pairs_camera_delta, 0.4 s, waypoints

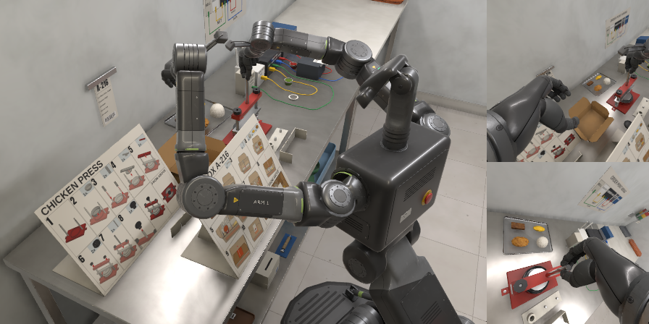R 12 -313 1546, 0 75 66, -32 -62 72, 5, tips 15 35 124, 24 54 125, 6 56 125, -10 42 56, -22 41 51. L -140 -210 1165, 18 46 87, 65 61 -46, 50, tips 15 -14 124, 21 -79 126, 4 -79 125, -12 -80 122, -28 -81 109. Base. Camera 1031, 0 -77 -64

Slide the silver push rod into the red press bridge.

R: position x=+1 y=+7 z=+7 grip=-5 thumb thumb_x=+1 thumb_y=+12 thumb_z=-4 index index_x=-2 index_y=-4 index_z=-2 middle middle_x=+0 middle_y=-7 middle_z=-3 ring ring_x=+0 ring_y=+0 ring_z=+0 little little_x=+1 little_y=-1 little_z=+1 | L: position x=+0 y=+0 z=+0 rotation rx=+0.0 ry=+0.0 rz=+0.0 grip=-1 thumb thumb_x=+0 thumb_y=+0 thumb_z=+0 index index_x=+0 index_y=+0 index_z=+0 middle middle_x=+0 middle_y=+0 middle_z=+0 ring ring_x=+0 ring_y=+0 ring_z=+0 little little_x=+0 little_y=+0 little_z=+0 | base forward=+0 left=+0 turn_left=+0.0
